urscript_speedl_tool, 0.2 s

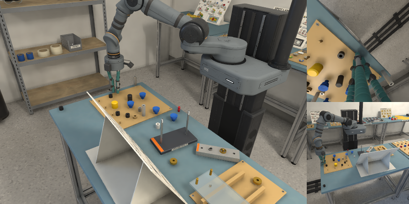R -195 662 1163, 0 100 0, -56 0 83, 16. Base. Camera 678, 1 54 84, 100 -2 0

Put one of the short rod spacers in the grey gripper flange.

speedl(in_tool([0.001, -0.021, -0.058, 0.00, 0.00, 0.00]), a=5)
rq_move(236)
set_base([0.000, 0.000, 0.00])
